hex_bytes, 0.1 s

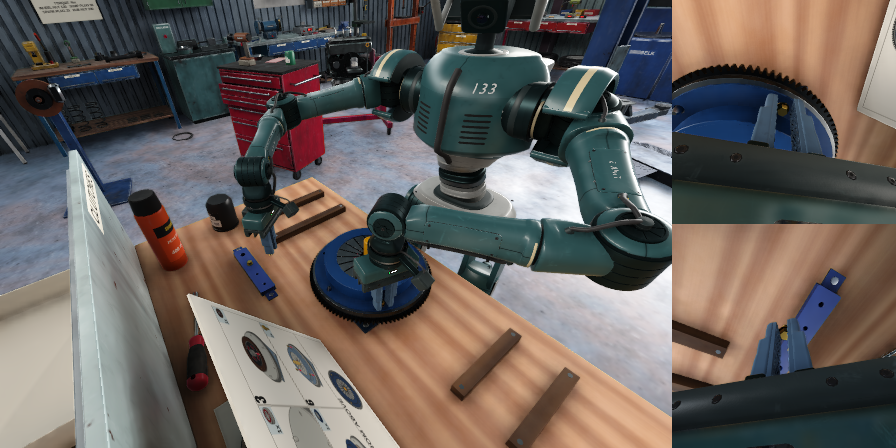R -190 502 577, 1 100 -2, -23 -2 -97, 10. L 69 502 397, -1 100 -1, -93 -1 -37, 16. Base. Camera 593, -3 60 80, 100 5 0

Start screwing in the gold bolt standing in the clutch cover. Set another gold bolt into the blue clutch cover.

90077176C7FB7FE6E5FFF7FC7FB7FC80380C784DB7800800800
